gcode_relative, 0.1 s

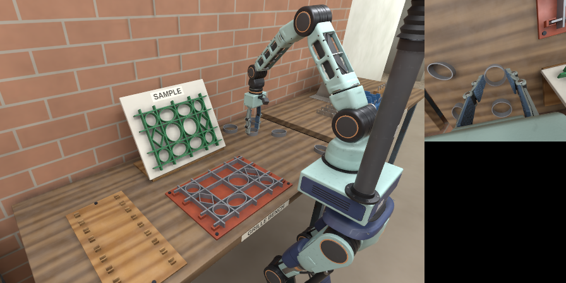R 520 -99 86, 1 -1 -100, 0 100 -1, 57. Base. Camera -234 846 650, 66 -59 -48, -67 -75 0

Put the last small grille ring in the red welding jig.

G91 G1 X-12.9 Y23.4 Z0.1 A0.0 B0.0 C0.0 S48.5
